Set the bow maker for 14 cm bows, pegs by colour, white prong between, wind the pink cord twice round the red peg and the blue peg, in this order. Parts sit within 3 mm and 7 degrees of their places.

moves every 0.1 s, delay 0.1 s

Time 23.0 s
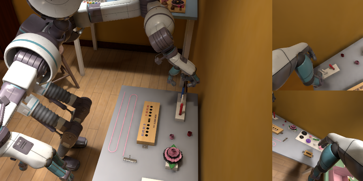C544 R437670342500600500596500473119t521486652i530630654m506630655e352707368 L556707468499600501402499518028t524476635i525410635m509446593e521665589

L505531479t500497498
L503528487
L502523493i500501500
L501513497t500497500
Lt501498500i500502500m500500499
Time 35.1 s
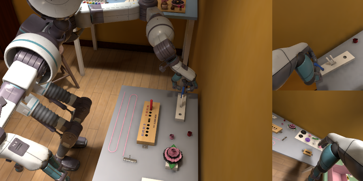C544 R436670341499600500596501472119t521486652i530630654m506630655e352707368 L563730491500600500402500518006t524461633i526423635m509446593e519678612

Li500505500
Lt500498500i501505500
Lt500497500i501505500
Lt500496500i501505500
Lt500500499i499500500
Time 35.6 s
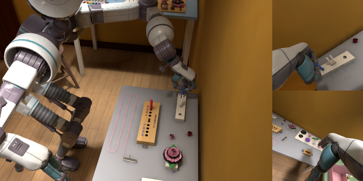C544 R436670341499600500596501472119t521486652i530630654m506630655e352707368 L563730491500600500402500518000t524458634i527430636m509446593e519678612

Lt500498498i500502498m500500499
Lt501495497i501505497m500501496
Lt501493497i501507496
Li501506497m500500496
Lt501493497i501507497m500500496
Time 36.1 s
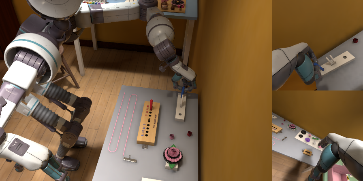C544 R436670341499600500596501472119t521486652i530630654m506630655e352707368 L563730491500600500402500518000t524458633i527430635m509446589e519678612

Lm500500496
Lm500500496
Lt501495499i501505498m500500496
L500499500t500497499i500503499m500500496
L500491500m500499497
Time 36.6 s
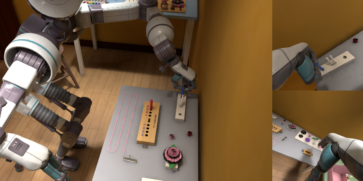C544 R436670341499600500596501472119t521486652i530630654m506630655e352707368 L563730491500600500402500518000t524458633i527430635m509446582e519678612

L500481500
L500469500e500484499
L500461500e499478500
L499454498i501504498e499474498
L495452494m500499499e500475491
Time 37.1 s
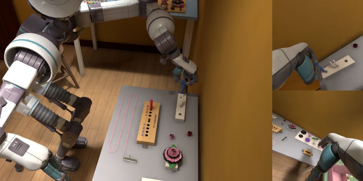C544 R436669341499600500596501472119t521486652i530630654m506630655e352706369 L563714491500600500402500518000t524458633i527430635m509445580e519670611

L486461482t501496499e502479481
L477472469i501505498e503481471
L469487458t501495499m500500499e504487462
L465495455500499500500t501495498e504492456
L464501454e503495454
